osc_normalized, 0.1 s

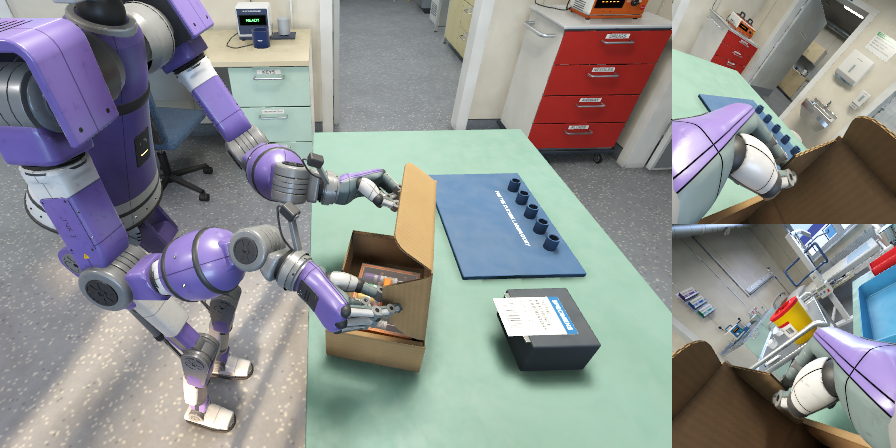R 572 -276 161, 93 26 -25, 27 -96 0, 0, tips 16 42 124, 16 56 126, 7 45 63, -10 43 56. L 588 -45 165, 87 -40 -29, -41 -91 0, 0, tips 16 -39 124, 16 -53 125, 7 -45 63, -10 -43 56. Base. Camera 550 -648 626, -12 75 -65, 99 16 0

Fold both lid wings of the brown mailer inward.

[-0.031, 0.014, -0.024, 0.000, 0.000, 0.000, 1.00, 0.000, 0.000, 0.000, 0.000, 0.000, 0.000, 0.000, 0.000, 0.000, 0.000, 0.000, 0.000, -0.036, -0.008, -0.034, 0.000, 0.000, 0.000, 1.00, 0.000, 0.000, 0.000, 0.000, 0.000, 0.000, 0.000, 0.000, 0.000, 0.000, 0.000, 0.000, 0.000, 0.000, 0.000]
